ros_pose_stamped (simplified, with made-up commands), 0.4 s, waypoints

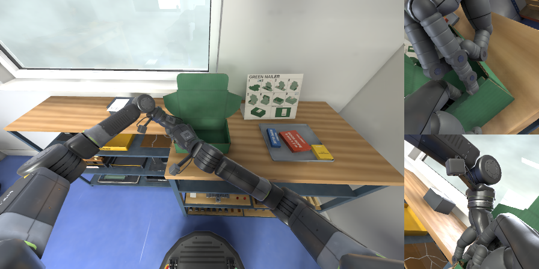R 499 116 85, 49 37 -79, 64 47 61, 0, tips 21 44 80, 17 50 125, 6 43 74, -10 40 66, -23 39 60. L 555 122 24, 10 -1 -99, 6 100 0, 13, tips 14 -35 123, 18 -64 124, 5 -63 125, -13 -64 121, -28 -63 109. Base. Head 0 42. Camera 123 2 520, 68 0 -73, 0 -100 0
right_pose: {position: {x: 0.4989, y: 0.1160, z: 0.0854}, orientation: {x: 0.426, y: 0.844, z: 0.291, w: 0.143}}
right_gripper: {position: 0.0000}
right_thumb: {thumb_x: 0.0208, thumb_y: 0.0440, thumb_z: 0.0802}
right_index: {index_x: 0.0171, index_y: 0.0505, index_z: 0.1253}
right_middle: {middle_x: 0.0059, middle_y: 0.0433, middle_z: 0.0739}
right_ring: {ring_x: -0.0097, ring_y: 0.0401, ring_z: 0.0662}
right_little: {little_x: -0.0226, little_y: 0.0388, little_z: 0.0598}
left_pose: {position: {x: 0.5549, y: 0.1224, z: 0.0236}, orientation: {x: 0.032, y: 0.998, z: -0.001, w: 0.052}}
left_gripper: {position: 0.0131}
left_thumb: {thumb_x: 0.0144, thumb_y: -0.0355, thumb_z: 0.1227}
left_index: {index_x: 0.0181, index_y: -0.0640, index_z: 0.1244}
left_middle: {middle_x: 0.0046, middle_y: -0.0633, middle_z: 0.1251}
left_ring: {ring_x: -0.0130, ring_y: -0.0636, ring_z: 0.1210}
left_little: {little_x: -0.0278, little_y: -0.0625, little_z: 0.1091}
base: {forward: 0.0000, left: 0.0000, turn_left: 0.000}
head: {pan: 0.002, tilt: 0.727}

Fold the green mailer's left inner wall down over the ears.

right_pose: {position: {x: 0.4999, y: 0.1113, z: 0.0695}, orientation: {x: 0.431, y: 0.848, z: 0.274, w: 0.139}}
right_thumb: {thumb_x: 0.0216, thumb_y: 0.0448, thumb_z: 0.0803}
right_index: {index_x: 0.0218, index_y: 0.0273, index_z: 0.1143}
right_middle: {middle_x: 0.0058, middle_y: 0.0428, middle_z: 0.0745}
right_ring: {ring_x: -0.0097, ring_y: 0.0401, ring_z: 0.0661}
right_little: {little_x: -0.0226, little_y: 0.0388, little_z: 0.0602}
left_pose: {position: {x: 0.5569, y: 0.1225, z: 0.0236}, orientation: {x: 0.032, y: 0.998, z: -0.001, w: 0.051}}
left_gripper: {position: 0.0128}
left_thumb: {thumb_x: 0.0145, thumb_y: -0.0350, thumb_z: 0.1227}
left_index: {index_x: 0.0191, index_y: -0.0620, index_z: 0.1244}
left_middle: {middle_x: 0.0046, middle_y: -0.0620, middle_z: 0.1248}
left_ring: {ring_x: -0.0130, ring_y: -0.0637, ring_z: 0.1210}
left_little: {little_x: -0.0277, little_y: -0.0626, little_z: 0.1090}
base: {forward: 0.0004, left: 0.0001, turn_left: 0.000}
head: {pan: 0.008, tilt: 0.716}
